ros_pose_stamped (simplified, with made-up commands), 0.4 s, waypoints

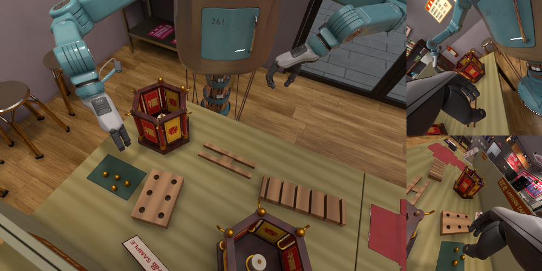R 528 -347 993, -1 -1 -100, 88 47 -1, 28, tips 15 25 125, 24 69 125, 6 68 125. L 360 141 1033, 0 0 -100, 2 100 0, 30, tips 15 -25 125, 24 -69 125, 7 -69 125. Base. Camera 907 -156 1500, -60 6 -80, 7 100 3
right_pose: {position: {x: 0.5282, y: -0.3465, z: 0.9933}, orientation: {x: -0.516, y: -0.857, z: 0.004, w: 0.001}}
right_gripper: {position: 0.0285}
right_thumb: {thumb_x: 0.0151, thumb_y: 0.0250, thumb_z: 0.1247}
right_index: {index_x: 0.0242, index_y: 0.0687, index_z: 0.1253}
right_middle: {middle_x: 0.0063, middle_y: 0.0682, middle_z: 0.1248}
left_pose: {position: {x: 0.3596, y: 0.1408, z: 1.0332}, orientation: {x: 0.010, y: 1.000, z: 0.001, w: 0.001}}
left_gripper: {position: 0.0298}
left_thumb: {thumb_x: 0.0149, thumb_y: -0.0246, thumb_z: 0.1246}
left_index: {index_x: 0.0240, index_y: -0.0694, index_z: 0.1254}
left_middle: {middle_x: 0.0070, middle_y: -0.0693, middle_z: 0.1255}
base: {forward: 0.0000, left: 0.0000, turn_left: 0.000}

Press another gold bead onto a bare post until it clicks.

right_pose: {position: {x: 0.5716, y: -0.3627, z: 0.9247}, orientation: {x: -0.555, y: -0.832, z: 0.000, w: -0.001}}
right_gripper: {position: 0.0283}
right_thumb: {thumb_x: 0.0152, thumb_y: 0.0250, thumb_z: 0.1247}
right_index: {index_x: 0.0242, index_y: 0.0691, index_z: 0.1253}
right_middle: {middle_x: 0.0062, middle_y: 0.0685, middle_z: 0.1248}
left_pose: {position: {x: 0.3598, y: 0.1407, z: 1.0333}, orientation: {x: 0.010, y: 1.000, z: 0.001, w: 0.001}}
left_gripper: {position: 0.0302}
left_thumb: {thumb_x: 0.0151, thumb_y: -0.0245, thumb_z: 0.1246}
left_index: {index_x: 0.0239, index_y: -0.0701, index_z: 0.1253}
left_middle: {middle_x: 0.0069, middle_y: -0.0700, middle_z: 0.1255}
